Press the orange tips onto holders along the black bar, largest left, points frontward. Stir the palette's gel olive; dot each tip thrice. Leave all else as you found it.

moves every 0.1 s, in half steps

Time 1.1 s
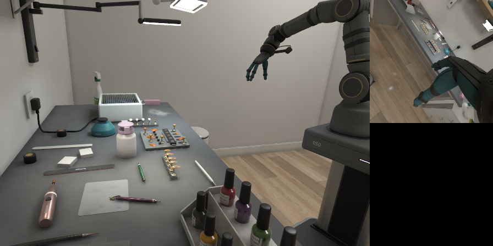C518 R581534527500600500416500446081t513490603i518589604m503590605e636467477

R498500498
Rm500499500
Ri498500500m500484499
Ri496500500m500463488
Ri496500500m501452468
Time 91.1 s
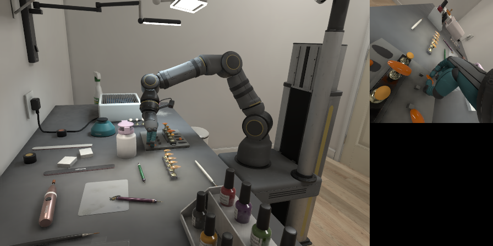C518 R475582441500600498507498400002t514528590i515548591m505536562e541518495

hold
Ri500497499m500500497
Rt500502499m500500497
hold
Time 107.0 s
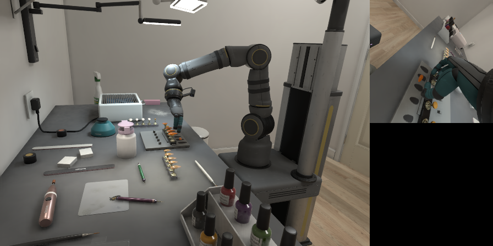C518 R495575458500600497511497401015t514521590i515559592m506536562e565509486

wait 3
R504510500
R508520499
R514528497
R514530497
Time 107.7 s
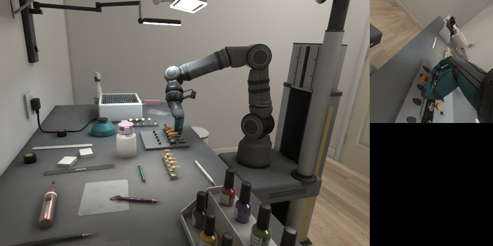C518 R496577458500600497511497401015t514521590i515559592m506536562e565509485

R512528497500502500500
R506522497
R502516500
R500512500
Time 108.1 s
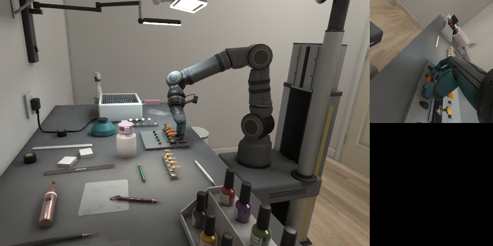C518 R498581458500600497511497401015t514521590i515559592m506536562e565509485

hold
R498504500
R498502500
Ri499500500
hold
Rt499499501
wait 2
Rt500503500i500498500
Rt500502500m500500499
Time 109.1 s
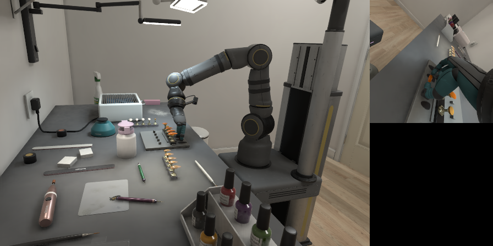C518 R498582458500600497511497401014t514521590i514558591m506536562e565509485

Rt500503499i501497499m500500497
hold
Rt500503499i500498499m500500497
Rt500502500m500500497
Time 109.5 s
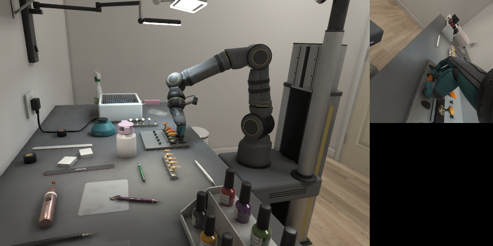C518 R498582458500600497511497401011t514523589i515555590m506536559e565509485

Ri500499500
Rt500501500i500499500m500500498
Rt500502500i500498500
hold
Ri500498500m500501499
R500498500t500502500
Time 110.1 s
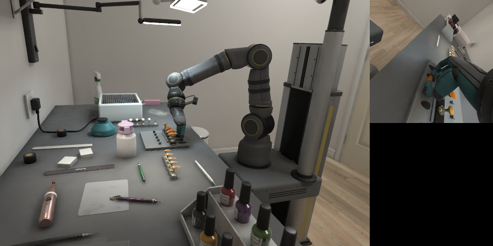C518 R498582458500600497511497401009t514524590i515555591m506537556e565509485

R500496500
R500494500i500497499
R498492500t500503499
R498490500
